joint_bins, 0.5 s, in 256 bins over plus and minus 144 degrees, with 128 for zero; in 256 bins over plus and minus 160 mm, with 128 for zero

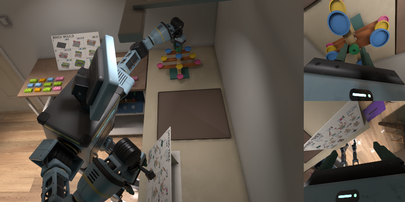R joints 143 43 -88 105 -63 105 -114, 431 -199 403, 0 0 -100, 0 -100 0, 110. L joints -20 84 67 49 -111 105 -154, 231 830 232, -2 1 -100, -96 26 2, 39. Torso joints 434. Base. Camera 727 -471 1274, -35 56 -75, 91 39 -12

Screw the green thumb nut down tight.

128 128 128 128 128 128 128 255 131 128 126 128 127 128 175 90 128 128 128 128
